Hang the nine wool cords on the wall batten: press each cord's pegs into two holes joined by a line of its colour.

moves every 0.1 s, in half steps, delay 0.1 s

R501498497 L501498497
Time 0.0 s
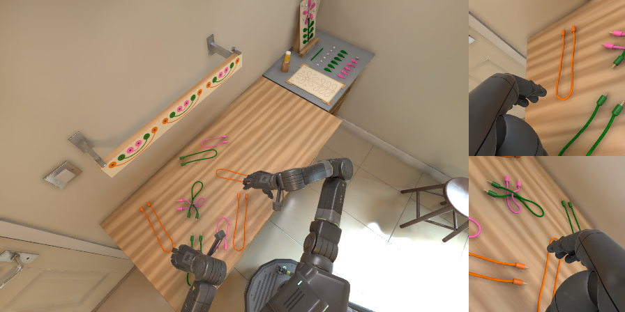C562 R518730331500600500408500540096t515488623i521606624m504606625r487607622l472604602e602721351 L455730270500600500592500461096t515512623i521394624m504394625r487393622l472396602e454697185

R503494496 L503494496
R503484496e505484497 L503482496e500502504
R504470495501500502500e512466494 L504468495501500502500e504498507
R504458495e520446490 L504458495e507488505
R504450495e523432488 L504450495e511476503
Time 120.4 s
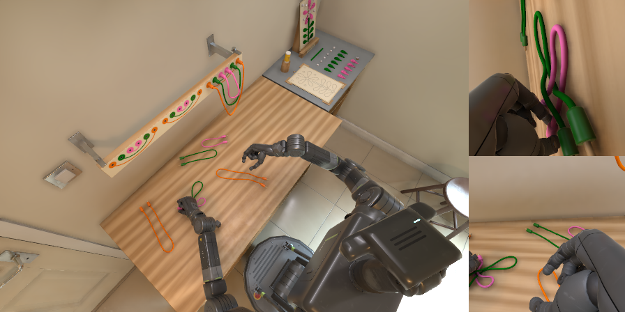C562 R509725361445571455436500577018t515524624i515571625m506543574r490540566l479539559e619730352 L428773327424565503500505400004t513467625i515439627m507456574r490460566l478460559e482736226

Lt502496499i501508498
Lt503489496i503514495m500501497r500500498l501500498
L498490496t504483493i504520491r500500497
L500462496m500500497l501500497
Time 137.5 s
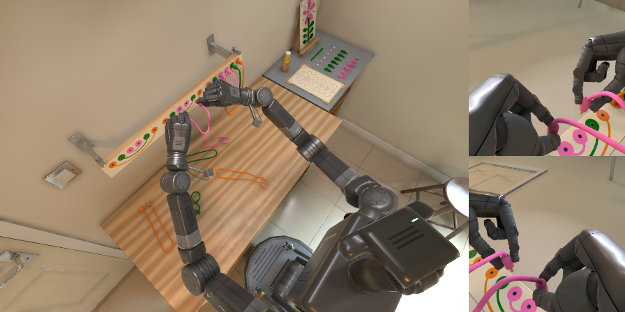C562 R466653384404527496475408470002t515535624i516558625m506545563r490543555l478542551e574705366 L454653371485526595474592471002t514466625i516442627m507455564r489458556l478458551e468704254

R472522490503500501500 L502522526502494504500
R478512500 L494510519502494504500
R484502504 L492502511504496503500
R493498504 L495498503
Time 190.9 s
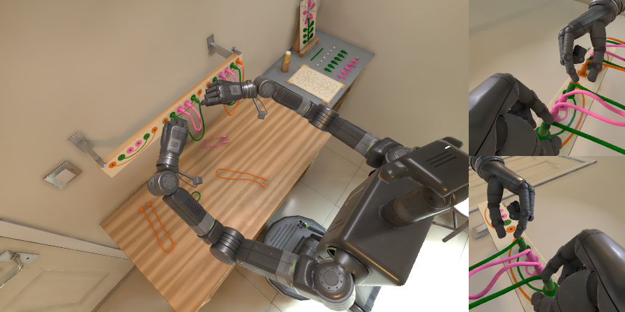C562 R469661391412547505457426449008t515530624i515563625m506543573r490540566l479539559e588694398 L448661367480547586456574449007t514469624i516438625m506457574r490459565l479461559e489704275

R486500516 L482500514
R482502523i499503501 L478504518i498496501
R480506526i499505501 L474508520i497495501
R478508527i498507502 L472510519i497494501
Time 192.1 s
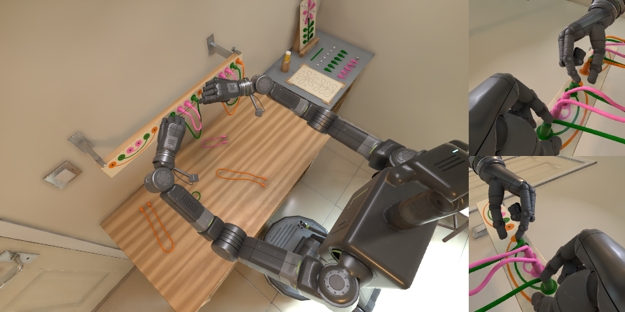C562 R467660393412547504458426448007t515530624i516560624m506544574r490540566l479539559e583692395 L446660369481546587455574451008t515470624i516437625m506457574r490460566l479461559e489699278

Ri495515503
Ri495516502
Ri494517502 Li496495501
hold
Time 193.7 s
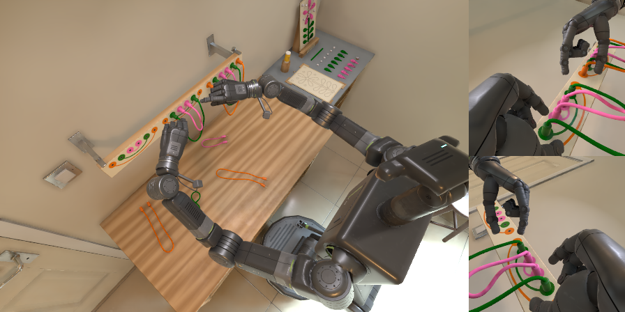C562 R476661391413548505455424452028t515524624i512589625m506544574r490540566l479539559e595695402 L449661361479548585456573448021t515475624i513422626m506457574r490460566l479461559e488706271

R596556486462512493500i502487500 L510560418485490510500
R579572500461514491500 L487578432483490511500
R570580509461516491500 L479586441483492511500
R565578512461516491500 L476586445483492511500
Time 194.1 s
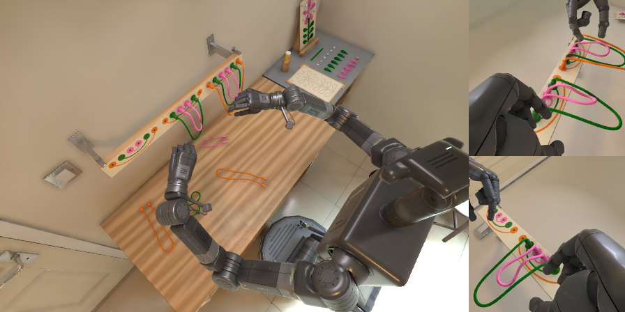C562 R497671387415553501448418475018t515524625i515571626m506544574r490540566l479539559e614706404 L453671344469555578455564437017t515475624i515430626m506457574r490460566l479461559e490715255

R564576510463516490500 L479586446483490511500
R563574508465516489500 L477584447483490511500
R558572508465516489500 L475586448483490511500
R555570510464518487500 L472590451483490511500
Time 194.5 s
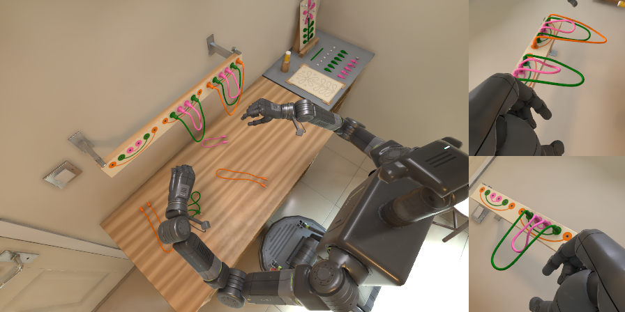C562 R509686389419559496441419502018t515524625i515570626m506544574r490540566l479539559e628720398 L447689333460561569455553428017t515475624i515430626m506457574r490460566l479461559e494722243

R551568512466518486500e545548456 L472590454483490511500
R548564511465516484500e541540458 L471590457483490511500
R546562510465516484500e540530464 L471588457483490511500
R543558509465516484500 L469590458484490513500
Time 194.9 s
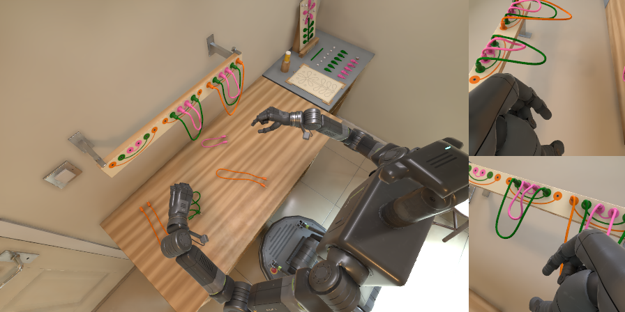C562 R520701391424564491436429528018t515524625i515570626m506544574r490540566l479539559e638730390 L441708323451565559457541420017t515475624i515430626m506457574r490460566l479461559e499727233

R540554508467514484500 L468592460481490512500
R538550507466514482500 L466590466483490511500
R536546508466514482500 L462592470483490511500
R532544510466512482500 L458594479483490511500
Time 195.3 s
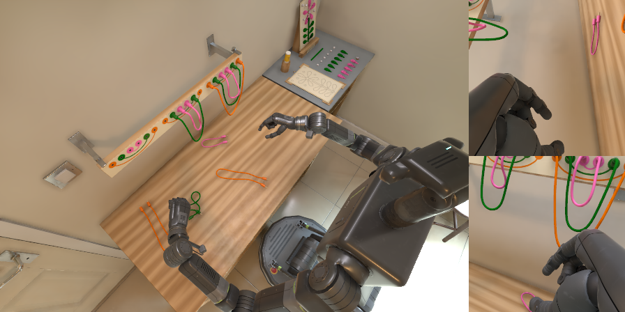C562 R528712393431570482433446551018t515524625i515570626m506544574r490540566l479539559e645733385 L434726314442567547460527413017t515475624i515430626m506457574r490460566l479461559e504730227

R530540509466512482500 L452592491484490513500
R525534509466512482500 L447584512484490513500
R520530508466510482500 L442576528483490511500
R515522508466510482500 L446560539485492510500
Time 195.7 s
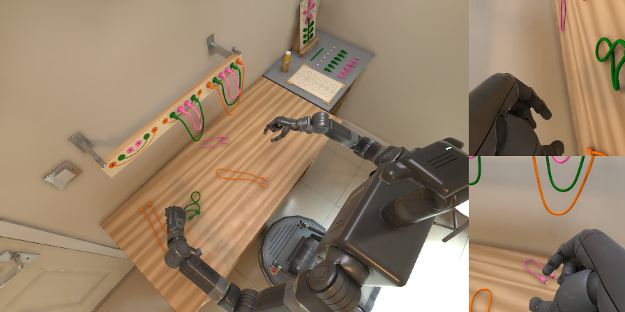C562 R534721394438572471433469567018t515524625i515570626m506544574r490540566l479539559e649734383 L424745311434566536464514408017t515475624i515430626m506457574r490460566l479461559e505732229

R510514506466510482500 L453546540488494508500
R506506503471508483500 L466530534
R504502503478506489500 L478518523
R503500501488504495500 L489506510
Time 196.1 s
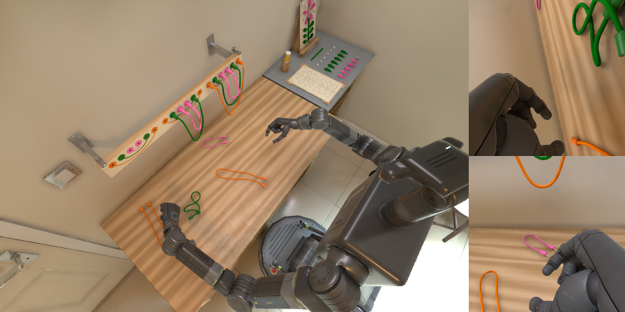C562 R537724395444571458435494576018t515524625i515570626m506544574r490540566l479539559e647733384 L414756319430566527468505405017t515475624i515430626m506457574r490460566l479461559e501730240

hold
hold
hold
hold
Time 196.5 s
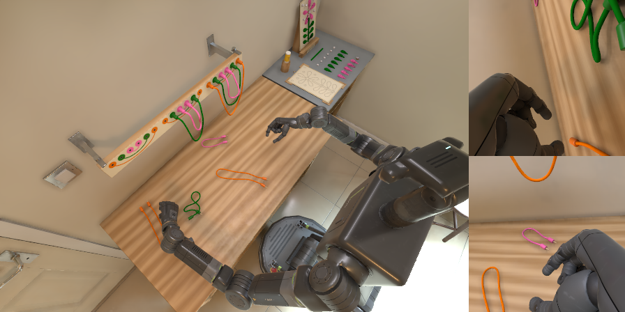C562 R537725395445570455436500577018t515524625i515570626m506544574r490540566l479539559e646733385 L412757320430565527468505405017t515475624i515430626m506457574r490460566l479461559e500730243

hold
R499498498 L499498498
hold
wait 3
B499505496
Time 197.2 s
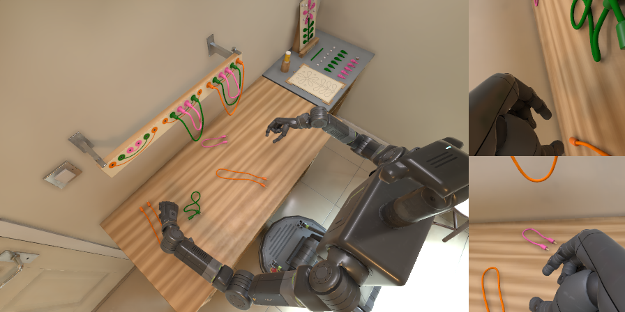C562 R537725395445571455436500577018t515524625i515570626m506544574r490540566l479539559e645733385 L412757320430565527468505405017t515475624i515430626m506457574r490460566l479461559e500729243

B496514489
L500498496 B494523482
B492532476
B490540470
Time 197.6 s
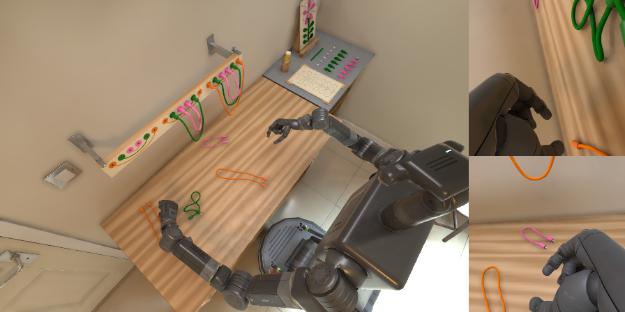C562 R538725393444570456439500579018t515524625i515570626m506544574r490540566l479539559e646733379 L411757321430565529465505406017t515475624i515430626m506457574r490460566l479461559e497729241

B489547465
B488553460
B487558455
B486561452
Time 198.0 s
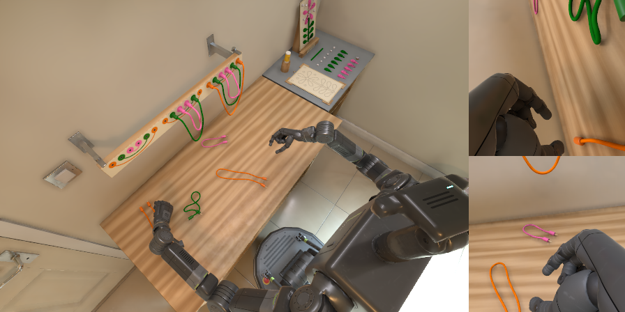C562 R539725380440570463447499585018t515524625i515570626m506544574r490540566l479539559e645733355 L406757322434565536456505411017t515475624i515430626m506457574r490460566l479461559e483729233

B486563451
B486565450
B486566450
B486564451
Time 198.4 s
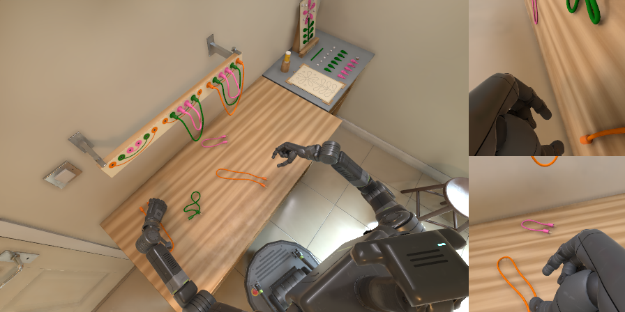C562 R540724362435570472460499592018t515524625i515570626m506544574r490540566l479539559e641733323 L400757325440565546443505418017t515475624i515430626m506457574r490460566l479461559e462729226

B486561453
B487557456
B488553460
B489546465
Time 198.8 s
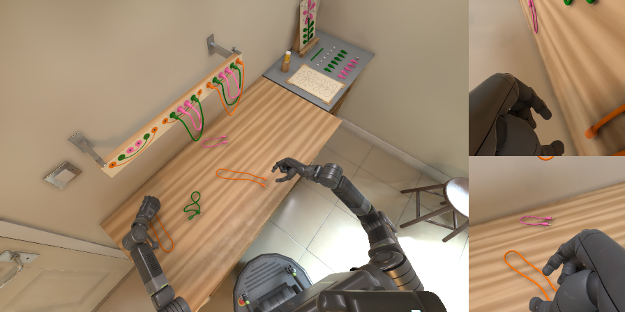C562 R538724346432571482474499597018t515524625i515570626m506544574r490540566l479539559e633733292 L393757329447565554432505427017t515475624i515430626m506457574r490460566l479461559e442729222

B491538471
B493530476
B495521483
B496513490
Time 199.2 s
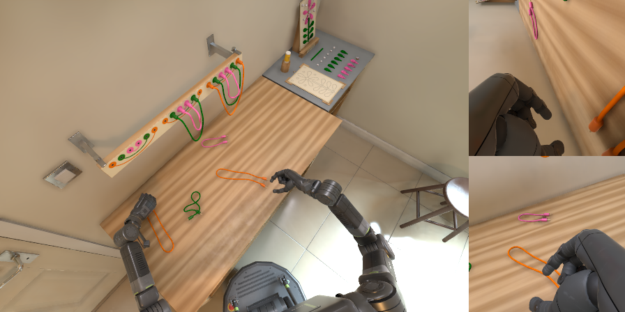C562 R535724335430571488483499599018t515524625i515570626m506544574r490540566l479539559e625733273 L389757332453565559425505434017t515475624i515430626m506457574r490460566l479461559e428729221

hold
hold
hold
hold
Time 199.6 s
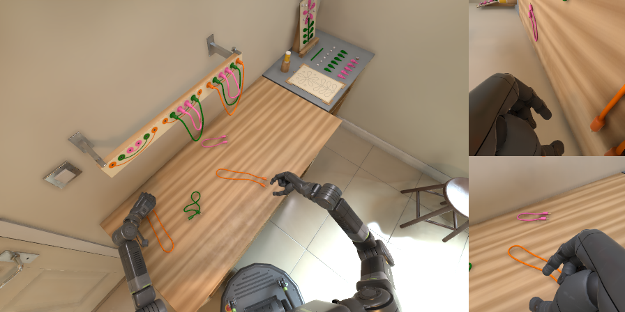C562 R535725333430571490485499599018t515524625i515570626m506544574r490540566l479539559e623733269 L389757332454565560424505435017t515475624i515430626m506457574r490460566l479461559e426729221

hold
R498498496
hold
hold
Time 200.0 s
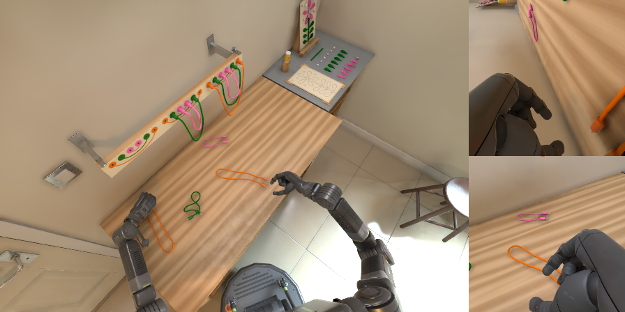C562 R535725334430571489485499599018t515524625i515570626m506544574r490540566l479539559e623733270 L389757333454565560424505435017t515475624i515430626m506457574r490460566l479461559e426729221

hold
L500520496500502500500
L498544492500504500500
L497562490500506500500
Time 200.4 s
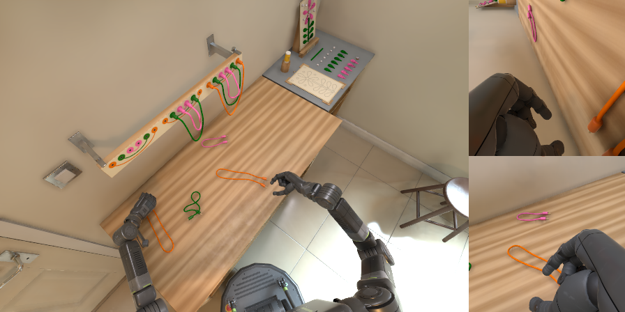C562 R535725333430570489485499599018t515524625i515570626m506544574r490540566l479539559e623733269 L389760332454566560423505436017t515475624i515430626m506457574r490460566l479461559e426730221

L499560494
L500550496500504500500
L501534497500504500500
L501516497
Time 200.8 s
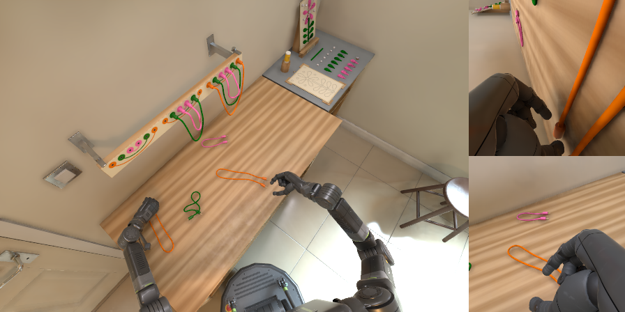C562 R535725333430571489485500599018t515524625i515570626m506544574r490540566l479539559e623733269 L389771331456566562421505438017t515475624i515430626m506457574r490460566l479461559e428731223

hold
Li500501500
hold
hold
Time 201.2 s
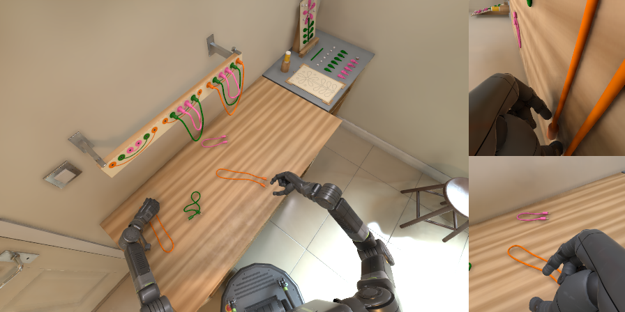C562 R535725333430570489485499599018t515524625i515570626m506544574r490540566l479539559e623733269 L389773331456565562421505439017t514475624i515431626m506457574r490460566l479461559e429731223

Lt502499501
hold
L500500500t502495500i500506499
L500504500t502494500i500506500
L500506500t502493500i500506500
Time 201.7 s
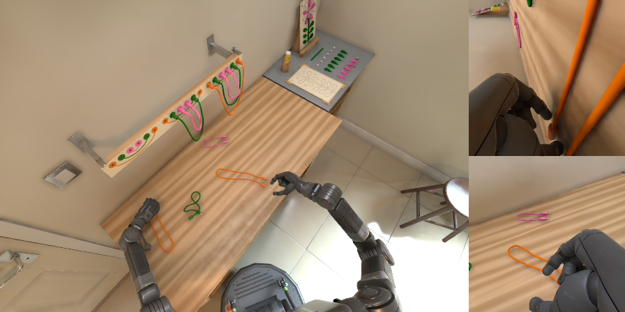C562 R535725333430570489485499599018t515524625i515570626m506544574r490540566l479539559e623733269 L389773331456565562421505439016t513475625i515432626m506457574r490460566l479461559e429731223

Lt502494500i500505500
Lt502493500i500506500
Lt503493500i501507500
Lt503493500i501507500
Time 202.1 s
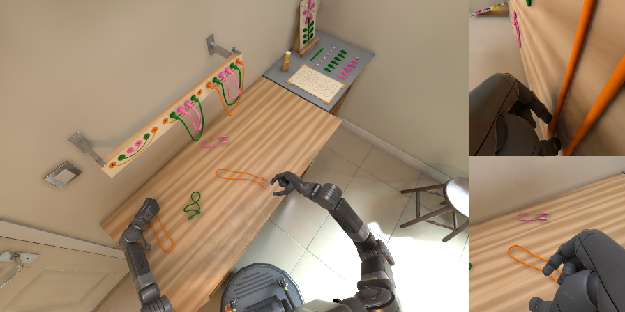C562 R535725333430570489485499599018t515524625i515570626m506544574r490540566l479539559e623733269 L389773331456565562421505439007t512469625i515437626m506457574r490460566l479461559e429731223

Lt502493499i501509499
Lt502495499i501507498
Lt503489496i503514495m500500498r500500498l500500499
L499490498t503483494i503519492m500500497r500500497l501500497
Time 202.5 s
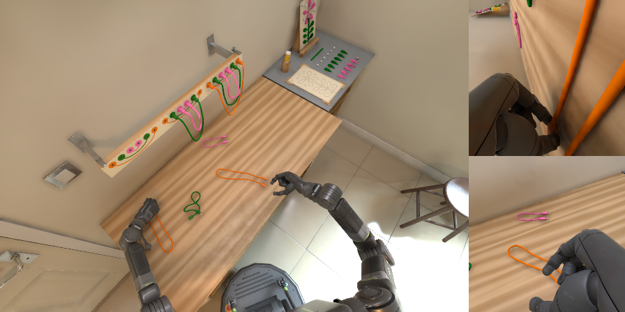C562 R535725333430570489485499599018t515524625i515570626m506544574r490540566l479539559e623733269 L389773331456565562421505439002t513465625i515440627m506457574r490460566l479461559e429731223

L503464496t504481493i504521492m500500497
L517438485t503484495i503517494m500500497r500500497
L541424463503502496500t502489496i502511496m500500497r500500497l501500498
L564428442503506492500t501491497i500509497m500500497l500500498
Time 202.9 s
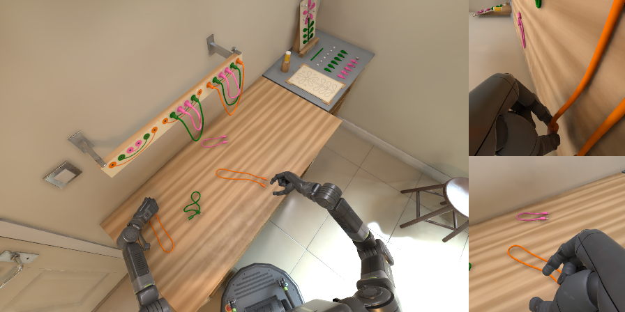C562 R535725334430571489485500599018t515524625i515570626m506544574r490540566l479539559e623733269 L390767330456566562421505439001t514465625i517442626m506456571r490460563l479461557e427731220

L574438430504506491500t502489496i501511496m500500497r500500497l500500498
L578448428504506491500t503486496i502513496m500500497l500500498
L580452429505506488500t503485495i503514495m500500497r500500497l500499498
R496502500 L582446437505506488500t503483494i503516494m500500497r500499498l500499498
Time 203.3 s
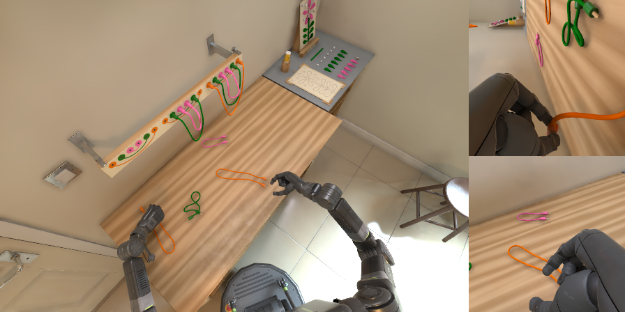C562 R535725333430570489485499599018t515524625i515570626m506544574r490540566l479539559e623733269 L404755318462566565419511442001t514465624i516442626m506456567r491460560l479461554e426735203

R486506498 L582438446503506489500t502482494i502518493m500500497l500499498e509508448
R474512498 L579426461503506489500t503481494i502519493m500499498r499499499
R467516497 L575416479503506489500r499499499l500499499
R462520497 L568406496503506489500m500499499
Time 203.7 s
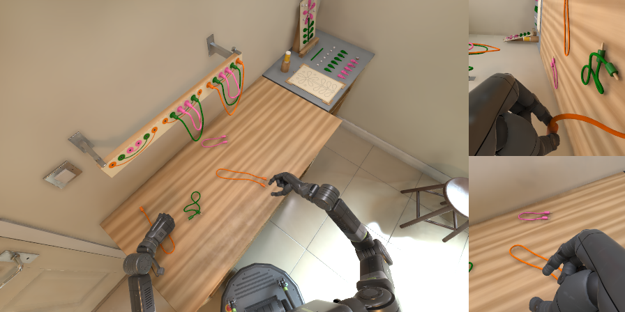C562 R532726333430570489485499599018t515524625i515570626m506544574r490540566l479539559e621734270 L421743307470567568418518445001t513465624i516442626m506456564r490459558l479459552e428737192

R460522496 L559402514503506489500
R458522497 L551398528504506491500t503487496i500514495r500499499e488488565
R459520499 L542398537506506490500t503492497i500510496e490484580
R470514498 L530418532504506491500t503491497r500499499e492482567
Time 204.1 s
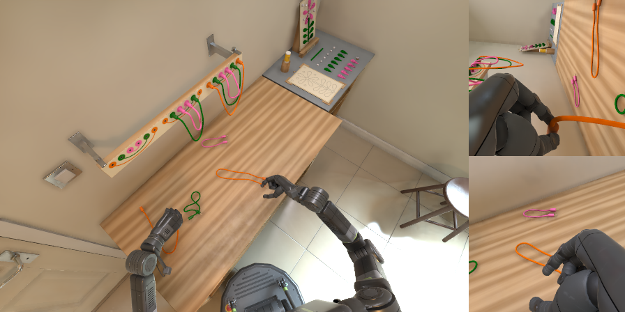C562 R524730332430571489485500599018t515524625i515570626m506544574r490540566l479539559e615737270 L434723309477567571418525449001t513464625i517442626m506455563r490458557l478459551e425735199

R486508498 L515456517r500499500
Li501509497m500500501
hold
hold
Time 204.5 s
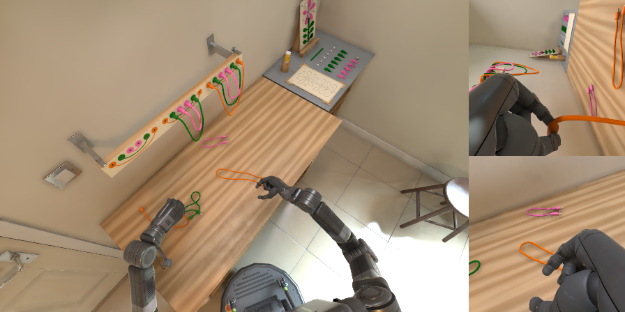C562 R520733332430571489485500599018t515524625i515570626m506544574r490540566l479539559e612738270 L438713313481566572417529452002t514466625i516442626m506455563r490457556l478459551e424733208

hold
R500498500
R497500499 L502490504
R483508498 L514454518502502495500
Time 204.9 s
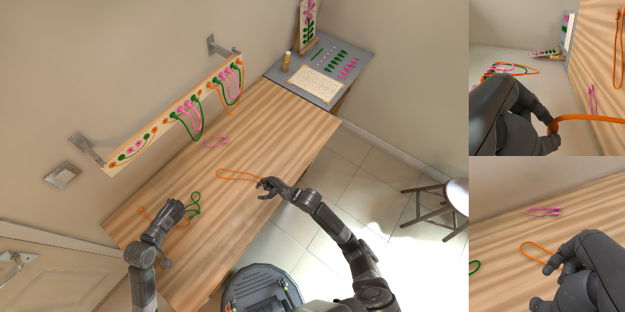C562 R520733332430571489485499599018t515524625i515570626m506544574r490540566l479539559e612738270 L438713313481566573417529452002t514466625i516442626m506455564r490457556l478459551e424733208

R469516496 L525414530503504492500
R460520496 L529392534504506491500
R461520498 L528390533504506491500
R460520496 L525388530503506489500e497450585
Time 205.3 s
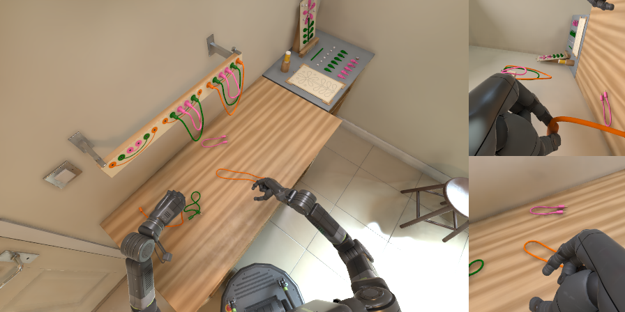C562 R515735331430571489485499599018t515524625i515570626m506544574r490540566l479539559e607740270 L442699318486566574418534454002t514466625i516442626m506455564r490457556l478459551e422727219

R460520496 L521386527503506489500e500444583
R459520494 L519384524506506490500e502438578
R461518495500500500500 L516384523506504490500
R461520495 L516384521506504490500t500490497
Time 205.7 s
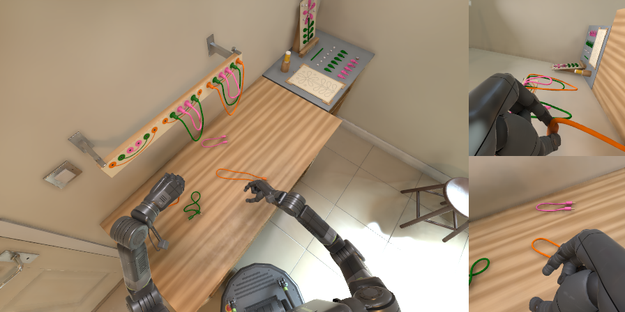C562 R506740331430571489485500599018t515524625i515570626m506544574r490540566l479539559e601743269 L446677325493564576419541459002t514466625i516442626m506455564r490457556l478459551e421716235

R461518495 L515388519504506491500
R461520493 L514398518504506491500
R461520493 L511412512503506489500
R461520493 L505434506505504488500
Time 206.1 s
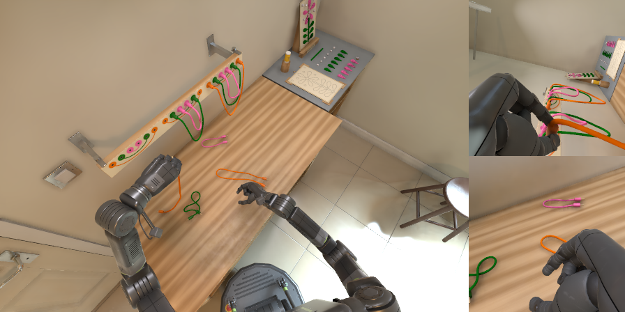C562 R498744330430571489484500599018t515524625i515570626m506544574r490540566l479539559e594744269 L449655329501562578420547463002t513466624i516442626m506455564r490457556l478459551e422701247

R461518495 L502452499506504490500
R460518496 L499466498506506490500
R459518494e480496510 L499472498504506491500
R461520495e489490517 L499480498504506491500
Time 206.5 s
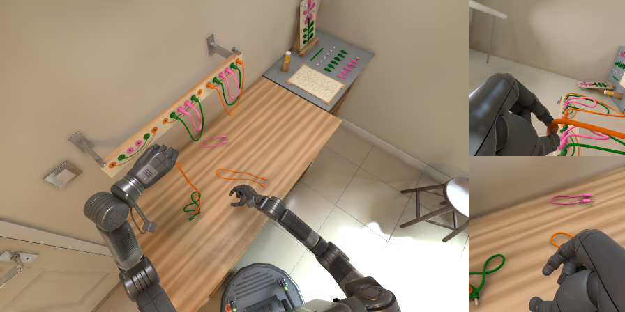C562 R490748329430571489484500599018t515524625i515570626m506544574r490540566l479539559e587746268 L450644330508560580422554467002t513466624i516442626m506455564r490457556l478459551e423695251

R462520497e485492515 L501482497504504491500
R461520495e481494515 L501486497503506489500
R461518493e483490520 L501486497504506491500
R461518495e485486523 L502484499504504491500
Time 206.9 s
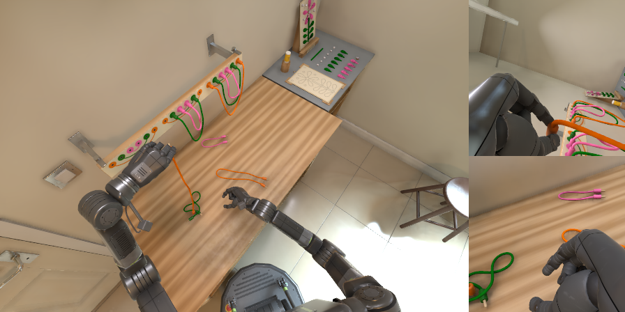C562 R482753328430571489484500599018t515524625i515570626m506544574r490540566l479539559e584744271 L449641330515557581425560472002t513466624i516442626m506455564r490457556l478459551e424695252

R462518497e483486520 L504480498503502494500
R469518496e479492511 L504476498501502497500
R473514496 L504468498
R479510495 L504462498
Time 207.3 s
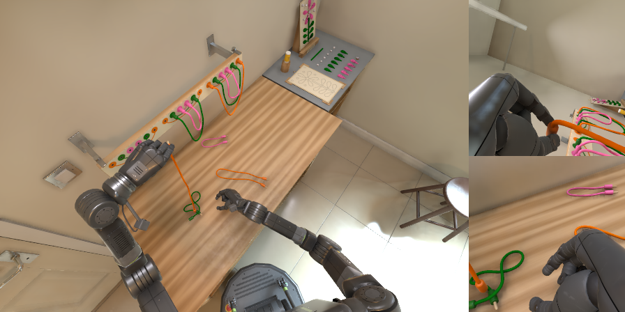C562 R474757328430571489484500599018t515524625i515570626m506544574r490540566l479539559e581742274 L449638330519554582427564475002t513466624i516442626m506455564r490457556l478459551e424694253

R487504498500500500500 L503460496
L503474496
hold
R502498499
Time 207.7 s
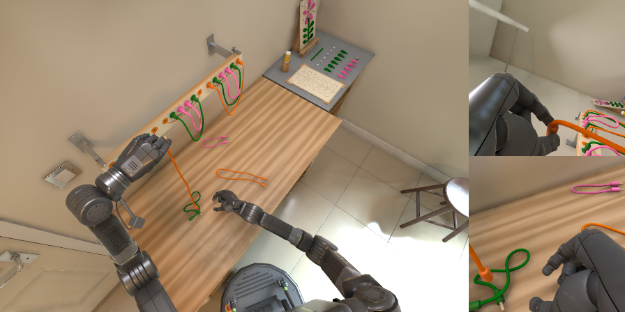C562 R470759327430571489484500599018t515524625i515570626m506544574r490540566l479539559e578742274 L449631330520554582427564475002t513466624i516442626m506455564r490457556l478459551e424688255

hold
hold
hold
L504496498
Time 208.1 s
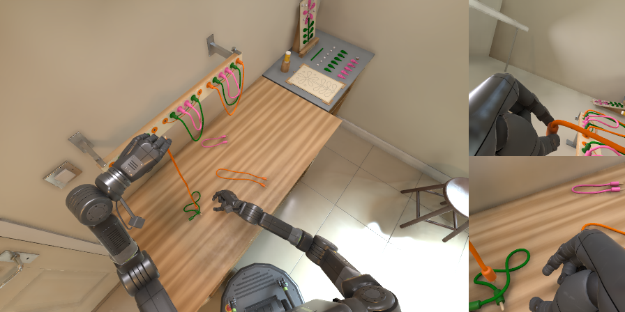C562 R470759327430571489484500599018t515524625i515570626m506544574r490540566l479539559e578742274 L449631330520554582427564475002t513466624i516442626m506455564r490457556l478459551e424688255

R504496498 L506496499
hold
L505498497
hold
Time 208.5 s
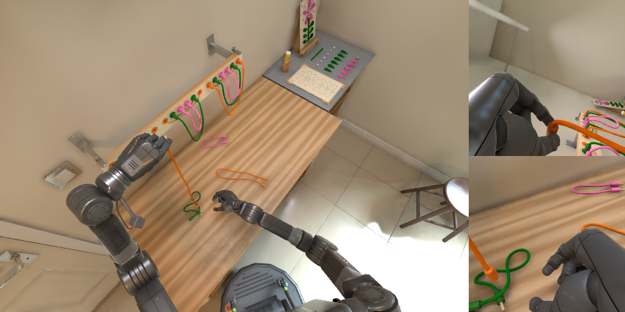C562 R470759327430571489484500599018t515524625i515570626m506544574r490540566l479539559e578742274 L450631330520554582427564475002t513466624i516442626m506455564r490457556l478459551e424688255

hold
hold
hold
hold
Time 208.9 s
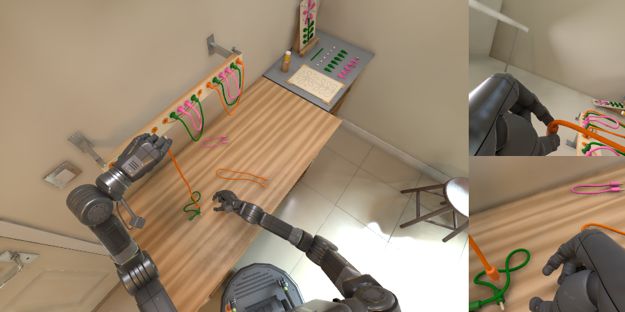C562 R470759327430571489484500599018t515524625i515570626m506544574r490540566l479539559e578742274 L450631330519554582427564475002t513466624i516442626m506455564r490457556l478459551e424688255

hold
hold
hold
hold
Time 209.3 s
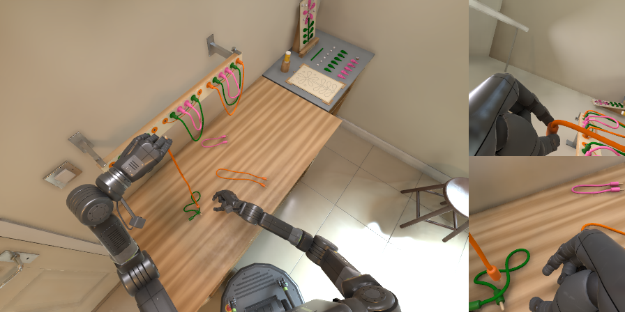C562 R470759327430571489484500599018t515524625i515570626m506544574r490540566l479539559e578742274 L450631330519554582427564475002t513466624i516442626m506455564r490457556l478459551e424688255

R487498498501500502500
R468498494504500503500
R448496491505500504500
R439496491505500504500
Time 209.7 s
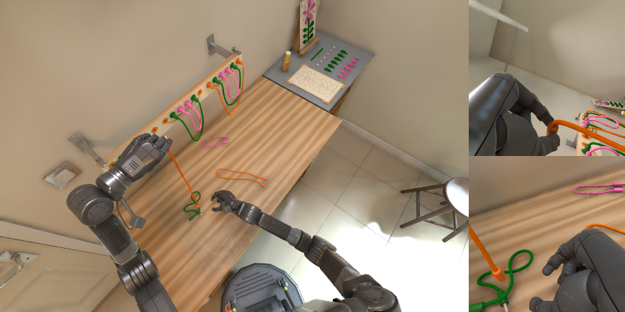C562 R468759327430570489484499599018t515524625i515570626m506544574r490540566l479539559e575742273 L450631330519554582427564475002t513466624i516442626m506455564r490457556l478459551e424688255

R442496492505500504500
R449496493505500504500 Lt502489497
R465496493504500503500e472492503
R478496496504500503500e485492510
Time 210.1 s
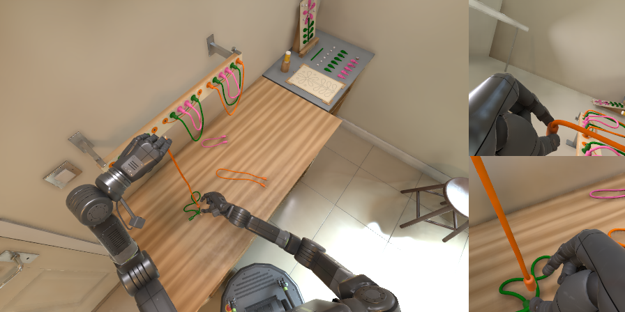C562 R455758325428568491484496599018t515524625i515570626m506544574r490540566l479539559e565741271 L450631330519554582427564475002t513465624i516442626m506455564r490457556l478459551e424688255

R490498498e496494509
hold
hold
hold
